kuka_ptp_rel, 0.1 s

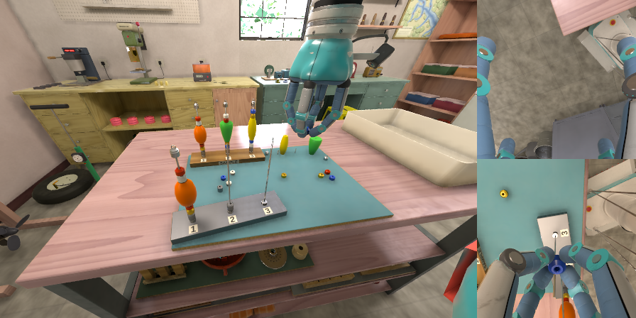R joints 57 77 -56 137 87 -89 -38, 314 -288 229, 0 -1 -100, -34 94 0, 12, tips 0 -12 124, 13 0 124, 0 14 124, -14 0 124. L joints 88 60 -59 92 -79 106 -37, 476 258 403, 0 0 -100, 0 -100 0, 126, tips 0 73 123, 73 0 123, 0 -73 123, -73 0 123. Torso joints 591. Base. Head -32 34. Camera 151 -46 343, 70 -43 -57, -52 -85 0

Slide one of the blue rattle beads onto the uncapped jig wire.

R: PTP_REL {A1 2.84, A2 -4.66, A3 -0.43, A4 -1.96, A5 0.59, A6 -2.10, A7 2.87}
R: GRIP(0.0)
